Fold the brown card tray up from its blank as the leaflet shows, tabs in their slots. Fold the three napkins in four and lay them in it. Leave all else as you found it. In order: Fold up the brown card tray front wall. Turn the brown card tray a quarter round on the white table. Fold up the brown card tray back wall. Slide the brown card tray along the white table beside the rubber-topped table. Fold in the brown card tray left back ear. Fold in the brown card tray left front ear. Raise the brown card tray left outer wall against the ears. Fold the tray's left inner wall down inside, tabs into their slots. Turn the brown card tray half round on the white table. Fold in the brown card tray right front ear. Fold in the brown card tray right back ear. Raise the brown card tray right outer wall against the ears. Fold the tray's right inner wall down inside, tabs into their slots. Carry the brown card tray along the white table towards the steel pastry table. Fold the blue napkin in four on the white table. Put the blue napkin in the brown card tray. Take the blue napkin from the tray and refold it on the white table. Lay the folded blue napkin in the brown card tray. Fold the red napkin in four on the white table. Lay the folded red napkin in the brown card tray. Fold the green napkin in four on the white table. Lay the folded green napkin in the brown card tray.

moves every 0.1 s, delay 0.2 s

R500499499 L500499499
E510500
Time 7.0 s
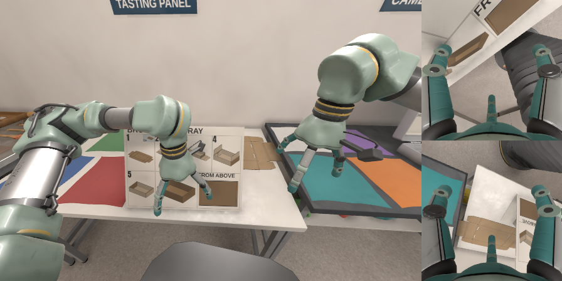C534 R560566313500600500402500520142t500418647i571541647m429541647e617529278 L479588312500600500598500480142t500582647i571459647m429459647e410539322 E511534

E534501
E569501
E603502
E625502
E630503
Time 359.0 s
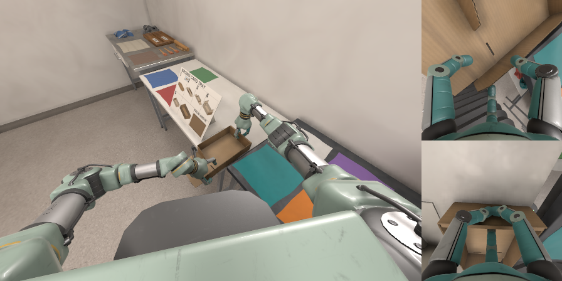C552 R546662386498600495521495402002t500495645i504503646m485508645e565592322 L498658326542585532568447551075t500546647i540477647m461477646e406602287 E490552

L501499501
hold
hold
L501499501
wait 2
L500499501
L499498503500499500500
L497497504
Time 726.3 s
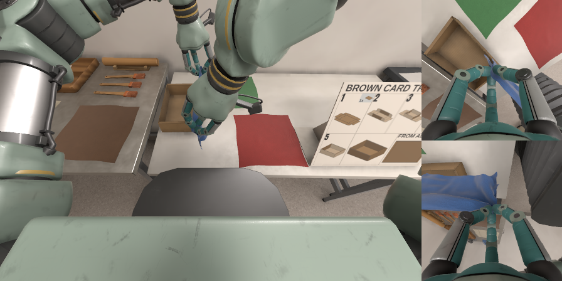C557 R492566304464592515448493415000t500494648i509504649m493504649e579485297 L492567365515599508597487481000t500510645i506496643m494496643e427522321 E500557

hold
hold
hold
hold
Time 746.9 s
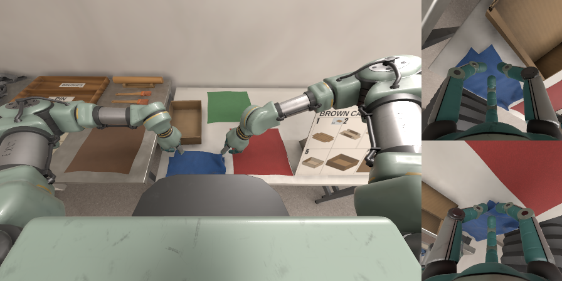C557 R519637326473596509513513402018t500483647i515509647m485509647e596545315 L462636327506599510525489596021t500519646i516491646m485491646e391564306 E500557

R498502498493525497500t500505498i493496497m507496497 L499503501501517502500t500496500i496503500m504503500
R498502498493525497500t500497502i504503503m496502503 L499503501501517502500t500496500i496503500m504503500
R498502497493525497500t500497502 L499503502501517502500t500496500i496503500m504503500
R498501497494524497500 L499503502501517503500t500496501i496503500m505503500
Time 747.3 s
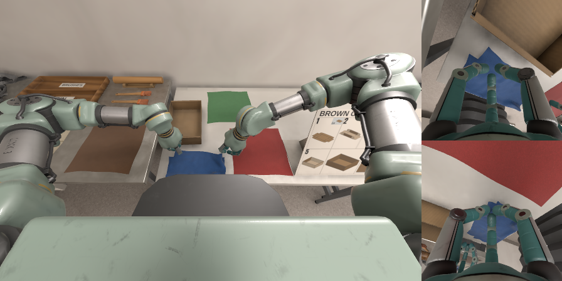C557 R519638325479597509485506401006t500488645i509505644m491505644e592545317 L462637328505599510544489589011t500514646i511493647m489493647e392562307 E500557

R498501497494524497500 L500503502501517503500t500496501i495502500m505502500
R498501498494524497500i501500500m499501500 L500503501501517503500t500496500i495502500m504502500
R498501498493525497500 L500503501501517502500t500496499i498501499m502501499
R498502498493525497500 L500504501501518502500t500494497i493504496m507504496e504494504
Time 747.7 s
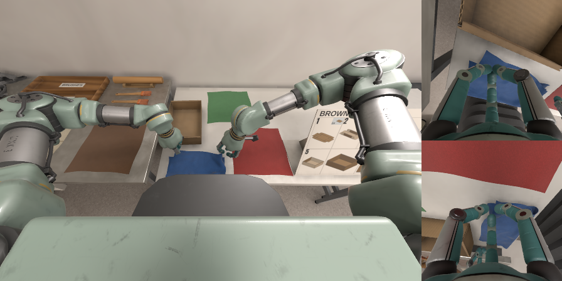C557 R518639325484599507458499409013t500485647i512508647m488507647e587544319 L461638329504599510561490579001t500510647i507496647m493496647e393561308 E500557

R498504498494524497500 L500505501501517502500t500495498
R498506497495521497500 L500506501501515502500
R498509498497518497500 L499508500501511502500
R497511498497516497500 L499510500501509501500
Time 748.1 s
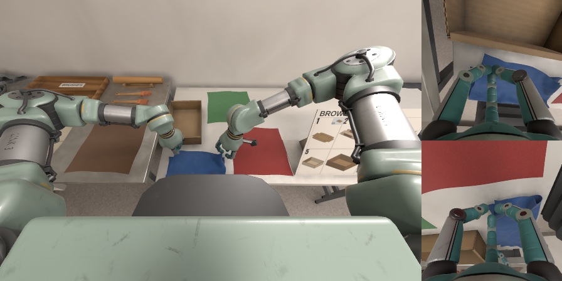C557 R517640324489599503434495425014t500485647i513507646m487508647e583544320 L461640329504599510576490565000t500508647i506496647m494496647e394559309 E500557

R496513498498515496500 L500511500501508501500
R496513498498515496500 L500512500500508501500
R496513497498514496500 L500512500500508501500
R498509498499511497500
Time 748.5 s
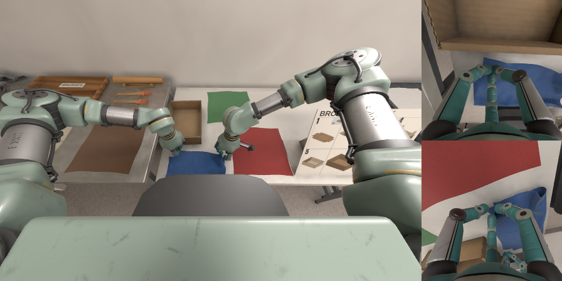C557 R517643324492600501422494438014t500485647i513507646m487508647e579545322 L461643330504599511582491556000t500508647i506497647m494497647e395560309 E500557

L500504499
Li494503497
L501499499m506504497
hold
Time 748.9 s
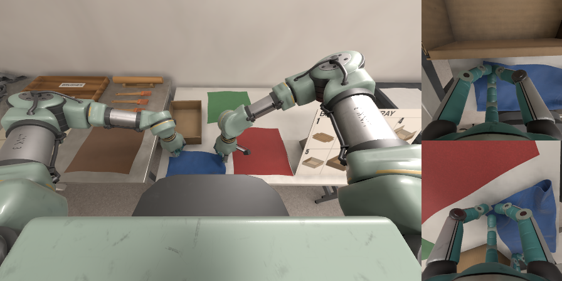C557 R516647324497600500413497451014t500485647i513507646m487508647e575547323 L461647330503599510587492549000t500508647i506497647m494497647e396561310 E500557

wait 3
R501500499 Li495503497
hold
R501501499
R500501499
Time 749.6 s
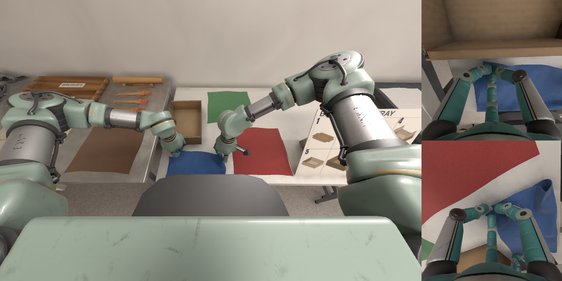C557 R516648324497600500413497451014t500485647i513507646m487508647e574547323 L461647330504599510587492549000t500508647i507497647m494497648e396562310 E500557

R500502499
hold
R500501499
R500501499
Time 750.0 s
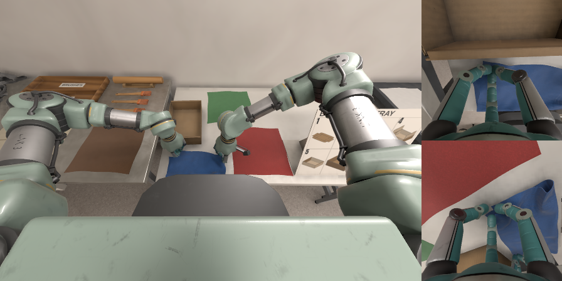C557 R516648324497600500413497451014t500485647i513507646m487508647e574548323 L461647330504599510587492549000t500508647i507497647m494497648e396562310 E500557

hold
hold
Ri501501501 Lt500496498
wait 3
L500499499m505503497
R501500498 L500500499
hold
Rt500499500i502501501 L500501499
hold
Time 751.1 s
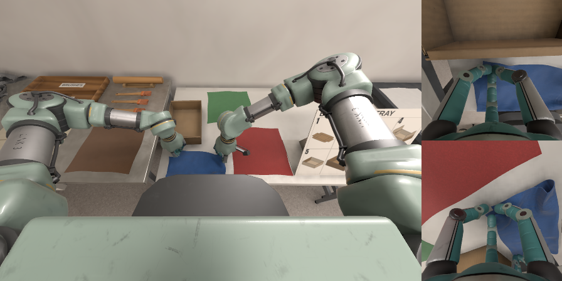C557 R516648324497600500413497451013t500485646i512507646m487508647e574548323 L461647330504599510587492549000t500508647i507497647m494497648e396562310 E500557

L501500499
L501500499
Lt500492495i489506493m511507493
R500501499 Lt500487492i483510488m517510488
Rt500500501i502502502 Lt500486492i482510488m518510487
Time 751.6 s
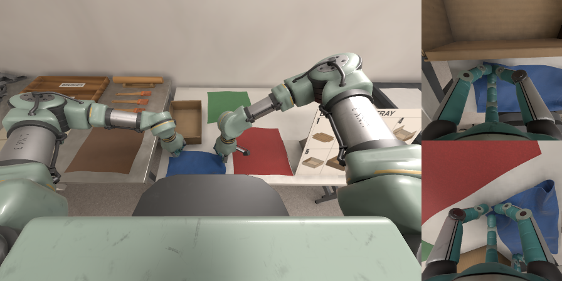C557 R516649324497600500413497451013t500485646i512507646m487508647e574548323 L461648330504599510587492549000t500508647i507497647m494497647e396562310 E500557

Ri503502502
Lm518510488
R501500499
hold
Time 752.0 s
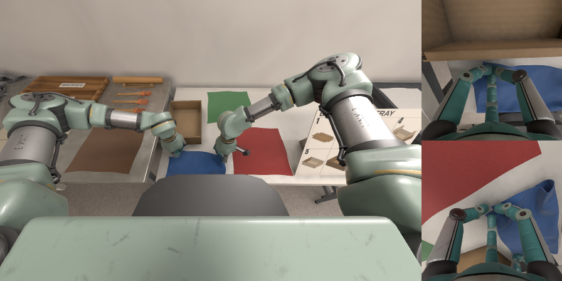C557 R516648324497600500413497451013t500485647i513507647m487508647e574548323 L461648330503599510587492549000t500507646i506497647m495497647e396562310 E500557

Rt500499500 L498499498
Ri503502501 L496500496
L493500495
L493500494
L492500494
R500501498 L493501493
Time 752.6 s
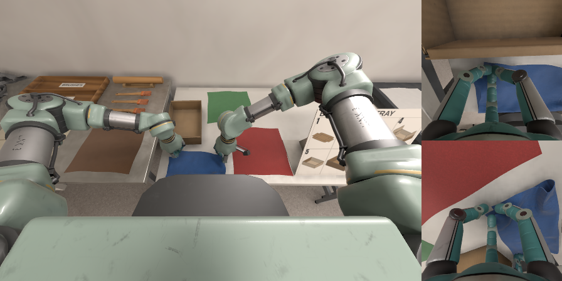C557 R516648324497600500413497451014t500485647i513508647m487508647e574548323 L460648329504599510587492549000t500507646i506497647m495497647e395562309 E500557

L493501493
L495501492
L495501491
R501500498 L495501490
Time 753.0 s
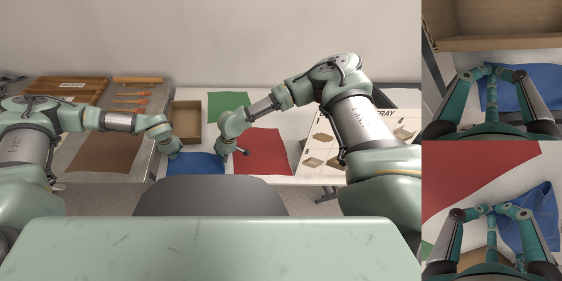C557 R516648324497600500413497451014t500485647i513508647m487508647e574548323 L457648328504599510587492549000t500507646i506497647m495497647e392562307 E500557

L494501490
L495501491
R500501499 L496501493
hold
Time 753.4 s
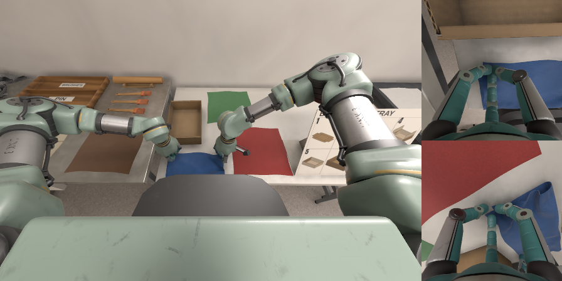C557 R516648324497600500413497451014t500485647i513508647m487508647e574548323 L456648325504599511587492549000t500507646i506497647m495497647e390562306 E500557

hold
Ri502501501
R501500498
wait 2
R500501499
Rt500501500
hold
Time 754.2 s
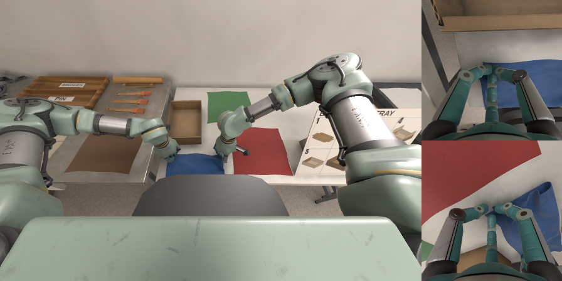C557 R516648324497600500413497451014t500485647i513508647m487508647e574548323 L455648324504599510587492549000t500507646i506497647m495497647e389562305 E500557

hold
R501500498i502500502 L501491499t500488494i484508490m515509490
Rt500499500 L501484499t500495497i492504495m507504495
L503477499t500503500i502498499m498498499
R501501499 L505476499500501500500t500504500i503498500m496498500
L509478499500503499500t500511500i510494500m490494500
R501501499i503501501 L512481500501505498500t500518500i516490500m484490500
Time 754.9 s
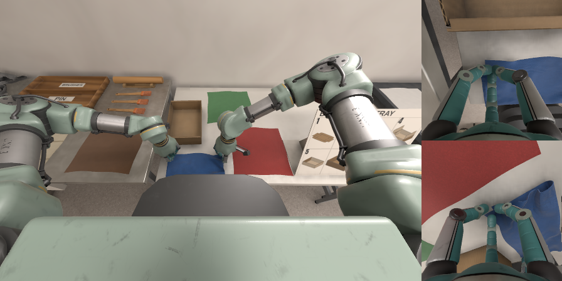C557 R516648324497600500413497451013t500485647i513507647m487508647e574548323 L455645324504599510587492549000t500508647i507497647m494497647e389560305 E500557

L516484500501507497500t500516500i515491500m485491500
R501500499i503502501 L517486500501508496500m490494500
L519487500500508496500
R501500499 L519487500500508496500
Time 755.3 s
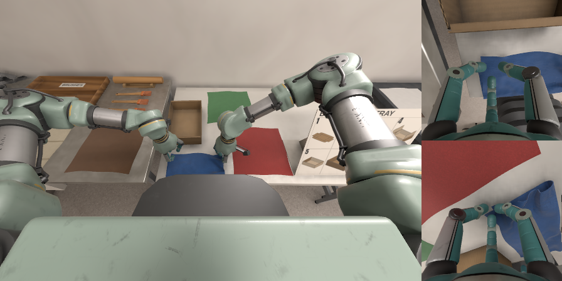C557 R516648324497600500413497451014t500485647i513507647m487508647e574548323 L458639324506599511589490545031t500525647i520489646m480488646e390557306 E500557

R501501499 L519487501501508496500
L518488500501507497500
L513491500501505498500
Ri502501501
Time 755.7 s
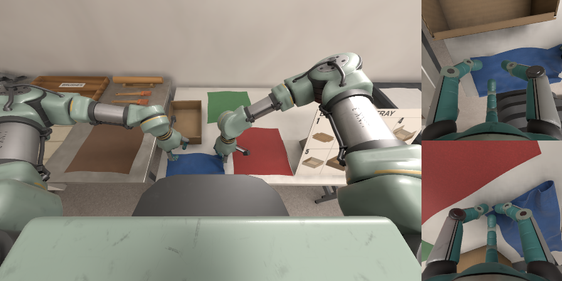C557 R516648324497600500413497451014t500485647i513508647m487508647e574548323 L464635324511599510592486537040t500528647i524486646m476486647e392555308 E500557

hold
hold
hold
R501499498502500500500
R501498497507500499500
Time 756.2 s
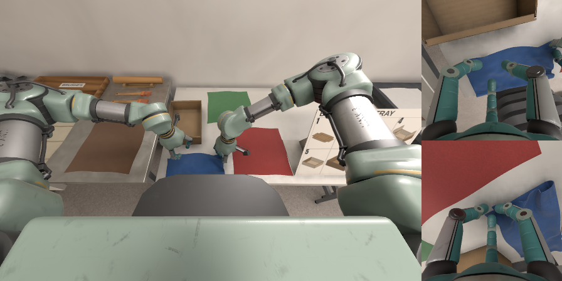C557 R516648324497600500413497451014t500485647i513508647m487508647e574548323 L468633325514599510593484532040t500528647i524486646m476486647e393555309 E500557

R500498497511500498500
R500498496514499497500
R500499497512500497500
hold
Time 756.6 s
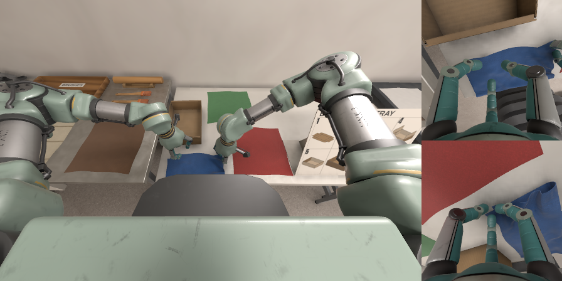C557 R516648324498600507413502451014t500485647i513508647m487508647e573548323 L467633325514599510593484532040t500528647i524486646m476486647e393555309 E500557

hold
R501501499501500500500
R501501500
R501500502
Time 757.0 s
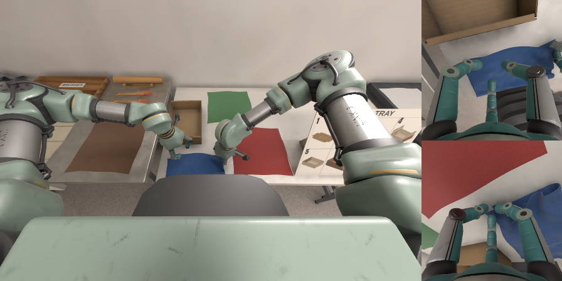C557 R516648324500599515413508452014t500485647i513508647m487508647e571547324 L468633325514599510593484532040t500528647i524486646m476486647e393555309 E500557

R501499504
R501499506
R501499506
R501499507
R501499507i502500501
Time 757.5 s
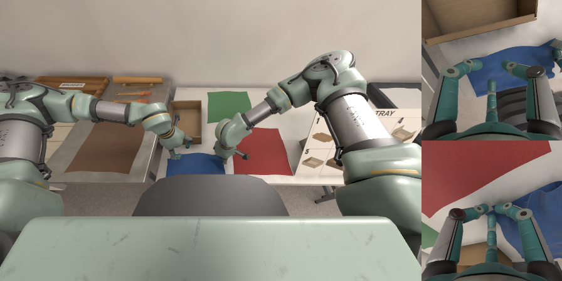C557 R516648325500599516413508452014t500485647i513508647m487508647e571547324 L467633325514599510593484532040t500528647i524486646m476486647e393555309 E500557

R501499506
R500499506
R500499506i501500500
R500499505
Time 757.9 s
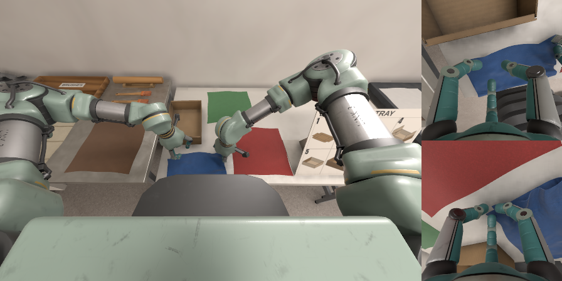C557 R516648327500599515413508452014t500485647i514508647m487508647e571547323 L467633325514599510593484532040t500528647i524486646m476486647e393555309 E500557

hold
Ri500501500
hold
hold
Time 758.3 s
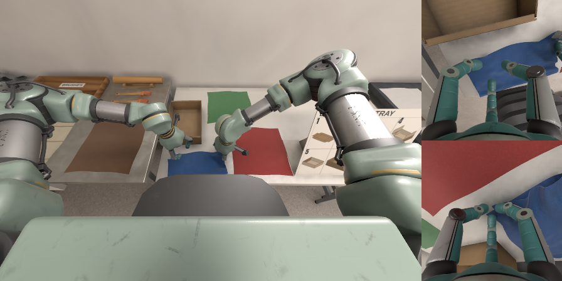C557 R516648329500599515413508452015t500485647i514507647m487508647e571547323 L467633325514599510593484532040t500528647i524486646m476486647e393555309 E500557

R502491498500501503500t500492500i507505500m493504500 L505499499500503500500t500503500i502499500m497499500
R503484497499502506500i509505500 L510498499500505500500
R505478496499503509500i507504500 L515498500500507500500i502499500m498499500
R507478494499503509500i503501500m497502500 L517498500500508501500
R510481490498504509500t500492500i506503500m492505500 L519499501500508501500
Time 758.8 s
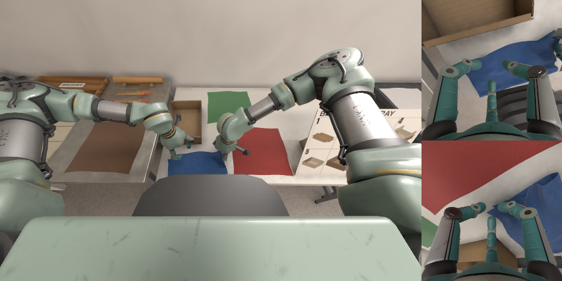C557 R516645329497599515412504453028t500478647i520512647m482511646e574546323 L469633324514599510594484529044t500531647i526485647m474485647e394555310 E500557

R512483487496505507500t500492500 L520499500500508501500t500502500i502499500m498499500
R514486483495507506500 L524500500500509501500
R516488481495507506500 L528501500500510502500
R517490479495507506500 L532502500499511503500m499499500
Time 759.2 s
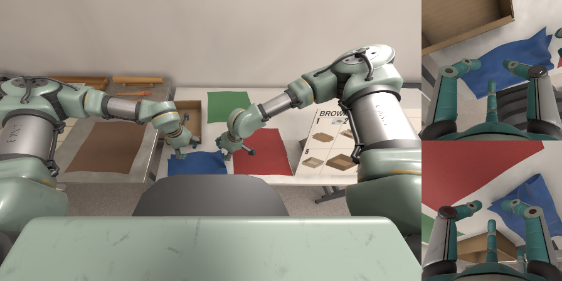C557 R518639326488598513410495457043t500470647i525514647m475515646e583543320 L475633325514599508597485521047t500532647i527484647m473484647e399554313 E500557

R518490479495507506500 L535502499499511504500
R517490478495507505500 L537503499499511504500
R517490479495507505500 L537503499500511504500
R516491480495507505500 L536503500500511503500
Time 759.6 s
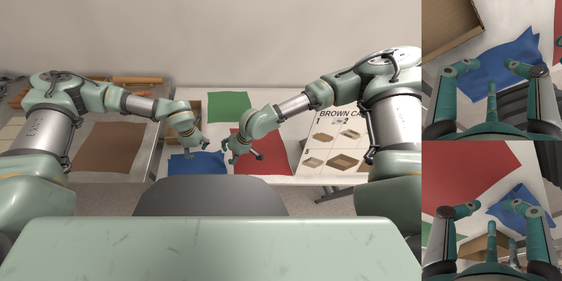C557 R524636319482598508407486465045t500469647i527515647m473516647e593542316 L485634325511599506599488509049t500533647i528484647m471484647e410554318 E500557

R514492483495507505500 L536503500500511503500
R510493486496505504500 L535504499499511503500
R506495490 L533507499499511504500
R503497494 L529510499498509504500
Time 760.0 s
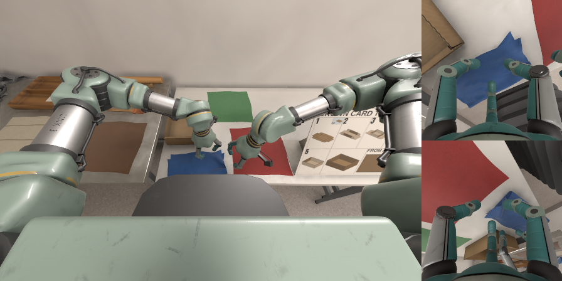C557 R529633313477597505406479474046t500469647i527515647m473516647e602542311 L497635325508600504600492496049t500533647i528484647m471483647e424554323 E500557

L525513499497508505500
L522516498496507506500
L519518498495506506500
Rm497501501 L513514497
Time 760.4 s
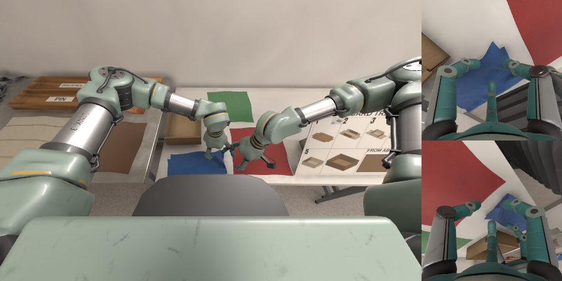C557 R530632311476597504406477475045t500469647i527515647m474515646e605541309 L506638325504600501599497487049t500533647i528484647m471483647e437555325 E500557

L507507497498503502500
Rm495501501
Rm495501501 Lt500501500
Rm494501501
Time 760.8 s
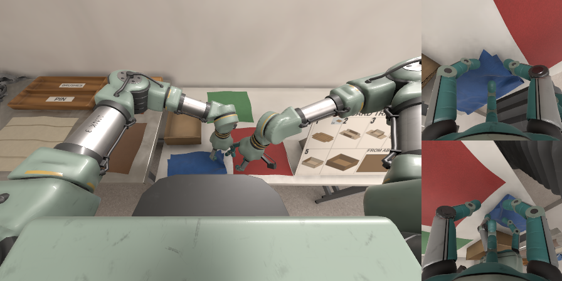C557 R530633311476597504406477475044t500469647i527515647m476515646e605541309 L511643325498600496598501482049t500533647i528484647m471483647e446558325 E500557

hold
R502498498m493502501
R509498493
R515498489m493502500
R519499486m495501500
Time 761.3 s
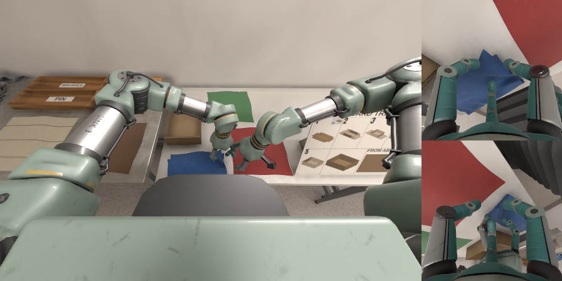C557 R530632311475597504406477475044t500469647i527515647m475515647e606542308 L511643325498600496598501481050t500533647i528484647m471483647e446558325 E500557

R516499487m500500499e517506486
R510499491501500499500m503499500e512505491
Rm504499500e505505496
hold
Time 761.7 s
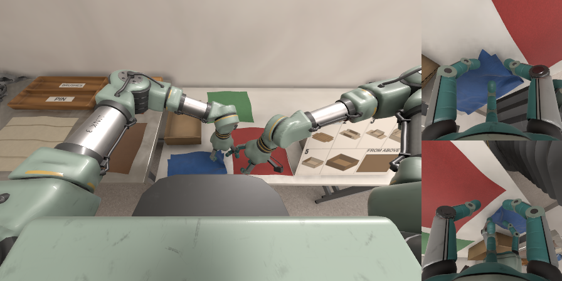C557 R535632307476597504406477475048t500469647i527515647m469517647e611542304 L511643324498600497598501481050t500534647i528484647m471483647e447558325 E500557

hold
hold
L499499499
hold
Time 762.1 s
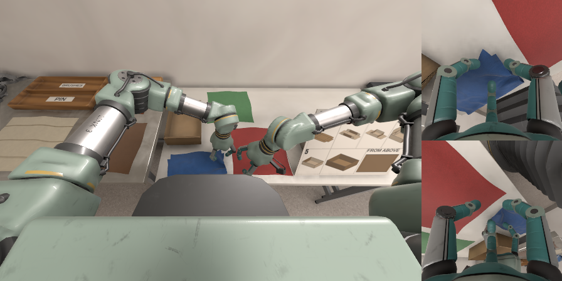C557 R537632306476597505406478475046t500469647i527515647m472516647e613543303 L511643324498600497598501481050t500534647i528484647m471483647e447558325 E500557

L499500499
L498503499
L498506499
L498508500501499500500
L498508500
